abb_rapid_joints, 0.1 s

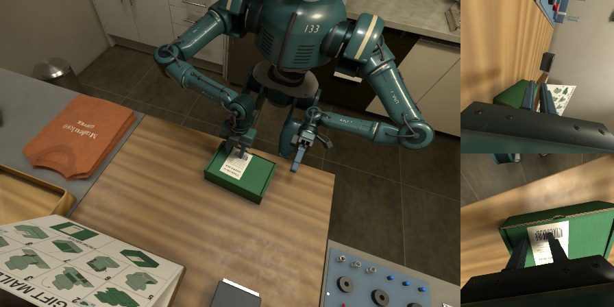R joints 76 21 -87 102 71 -89 78, 427 -24 880, 11 1 -99, -5 100 1, 40. L joints 61 52 -116 137 -31 -94 18, 397 187 893, 95 4 -30, 30 0 95, 11. Torso joints 385. Base. Camera 872 135 1594, -51 -20 -84, -44 90 5
T_ROB_R: MoveAbsJ [76.2,20.7,-87.5,101.9,70.8,-88.7,78.2], vmax, fine, tool0;
T_ROB_R: g_MoveTo 40.1;
T_ROB_L: MoveAbsJ [60.8,52.1,-116.4,137.5,-31.1,-94.0,17.5], vmax, fine, tool0;
T_ROB_L: g_MoveTo 11.0;
Set_torso [384.9];
Set_base [0.0,0.0,0.0];

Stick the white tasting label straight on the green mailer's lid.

T_ROB_R: MoveAbsJ [75.9,20.6,-87.8,101.6,70.5,-88.5,78.0], vmax, fine, tool0;
T_ROB_R: g_MoveTo 40.2;
T_ROB_L: MoveAbsJ [62.1,57.1,-117.4,137.4,-31.9,-89.4,19.0], vmax, fine, tool0;
Set_base [0.1,0.0,0.0];
